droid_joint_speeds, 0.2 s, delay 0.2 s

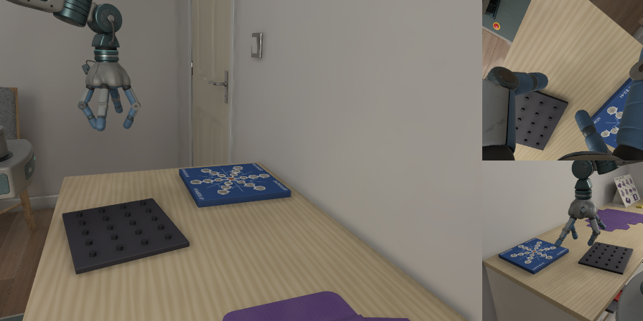R joints 101 -119 13 97 1 70 33, 385 -46 200, 0 -1 -100, 97 -26 0, 60, tips 0 -40 157, 124 0 138, 0 39 158, -124 0 138. Torso joints 548. Base. Camera 321 -1077 403, 38 88 -29, 92 -39 3

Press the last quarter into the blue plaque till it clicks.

done
